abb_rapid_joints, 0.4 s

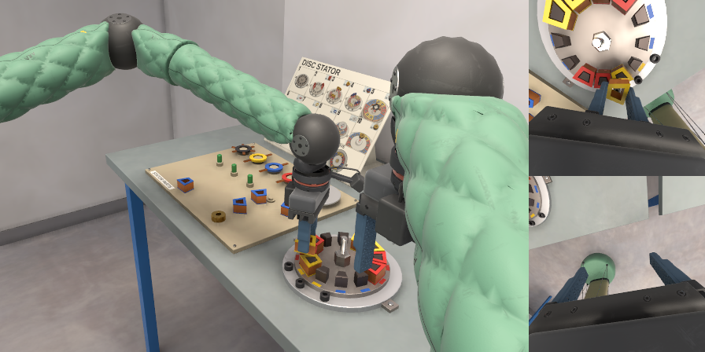R joints 108 76 -85 121 -75 106 -132, 586 -430 1124, 0 0 -100, 0 -100 0, 110. L joints 104 18 -106 97 102 -77 19, 749 -89 933, -1 0 -100, -83 -55 0, 31. Torso joints 584. Camera 244 -657 1437, 52 73 -44, 82 -57 2
T_ROB_R: MoveAbsJ [107.6,75.6,-84.9,121.4,-74.7,106.3,-131.8], vmax, fine, tool0;
T_ROB_R: g_MoveTo 110.0;
T_ROB_L: MoveAbsJ [104.1,18.2,-106.2,96.9,102.2,-77.0,19.0], vmax, fine, tool0;
T_ROB_L: g_MoveTo 31.3;
Set_torso [584.4];

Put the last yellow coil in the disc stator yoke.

T_ROB_R: MoveAbsJ [107.6,75.5,-84.9,121.5,-74.7,106.3,-131.6], vmax, fine, tool0;
T_ROB_L: MoveAbsJ [102.0,13.6,-104.8,93.2,100.8,-77.4,2.9], vmax, fine, tool0;
T_ROB_L: g_MoveTo 0.0;
